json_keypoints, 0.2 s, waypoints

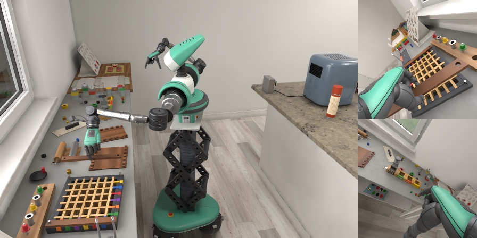R 319 -398 332, 1 1 -100, 98 17 1, 72, tips 15 -12 123, 15 105 124, 7 44 75, -10 40 66, -21 39 60. L 355 652 176, 0 1 -100, 28 -96 -1, 13, tips 15 -27 124, 15 -67 126, 6 -45 63, -10 -42 56, -22 -42 51. Base. Camera -290 1728 962, 17 -88 -44, -98 -18 -1
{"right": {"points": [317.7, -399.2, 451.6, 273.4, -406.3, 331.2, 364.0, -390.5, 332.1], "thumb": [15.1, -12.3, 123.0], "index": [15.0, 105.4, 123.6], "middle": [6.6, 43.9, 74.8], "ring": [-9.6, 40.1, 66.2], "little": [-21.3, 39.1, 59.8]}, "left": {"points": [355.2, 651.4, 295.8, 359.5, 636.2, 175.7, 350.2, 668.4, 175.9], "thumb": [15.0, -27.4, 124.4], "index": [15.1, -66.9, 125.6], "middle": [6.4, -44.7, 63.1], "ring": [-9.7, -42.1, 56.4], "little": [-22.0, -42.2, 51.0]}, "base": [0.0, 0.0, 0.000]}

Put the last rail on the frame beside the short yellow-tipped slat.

{"right": {"points": [317.7, -399.1, 451.7, 273.6, -406.2, 331.3, 363.8, -390.4, 332.2], "thumb": [14.9, -12.0, 123.1], "index": [14.8, 105.7, 124.2], "middle": [6.6, 43.9, 74.7], "ring": [-9.6, 40.1, 66.0], "little": [-21.1, 38.6, 60.3]}, "left": {"points": [356.8, 649.0, 258.7, 359.2, 640.1, 138.7, 353.8, 659.4, 138.8], "thumb": [16.0, -40.0, 121.3], "index": [17.2, -55.5, 123.0], "ring": [-9.8, -42.3, 56.3], "little": [-21.7, -42.2, 50.9]}, "base": [0.1, 0.0, 0.000]}
